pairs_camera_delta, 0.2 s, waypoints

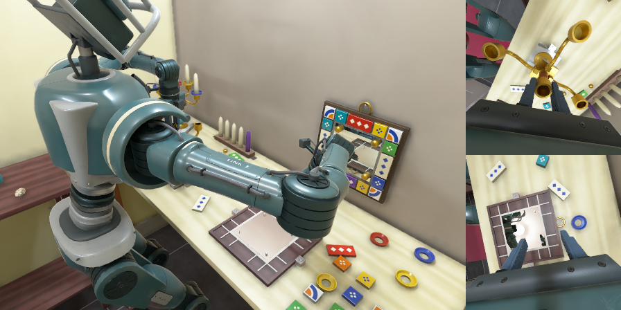R 190 113 872, -29 60 74, 75 -34 57, 67. L -212 -95 1072, -1 85 53, 47 -47 75, 28. Base. Camera 707, 1 -85 -53

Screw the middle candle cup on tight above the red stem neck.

R: position x=+0 y=+0 z=+0 rotation rx=+0.0 ry=-0.1 rz=-0.2 | L: position x=+0 y=+0 z=+0 rotation rx=+0.1 ry=-0.9 rz=-0.6 grip=+11 | base forward=+0 left=+0 turn_left=+0.0
